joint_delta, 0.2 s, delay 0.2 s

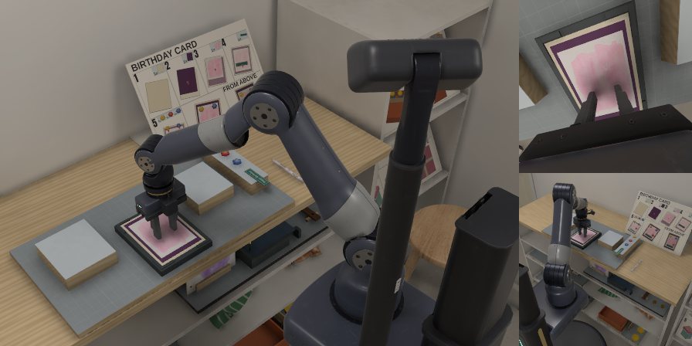R joints -24 43 78 1 60 27, 513 201 58, -2 0 -100, -6 -100 0, 35. Torso joints 460. Base. Camera -430 838 1152, 54 -55 -64, -71 -70 0

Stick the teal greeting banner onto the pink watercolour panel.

R506520474499505494499 B500500500
